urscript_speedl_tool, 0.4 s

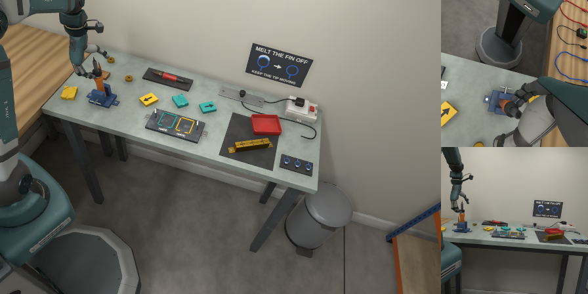R -322 702 840, 42 80 43, -56 60 -57, 67, tips 15 6 124, 24 88 125, 6 88 125. Base. Camera 860, 11 79 60, 99 -14 0

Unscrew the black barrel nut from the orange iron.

speedl(in_tool([0.014, 0.005, -0.004, 0.00, 1.24, 1.65]), a=5)
rq_move(75)
set_thumb([0.000, 0.000, 0.000])
set_index([0.000, 0.000, 0.000])
set_middle([0.000, 0.000, 0.000])
set_base([0.000, 0.000, 0.002])
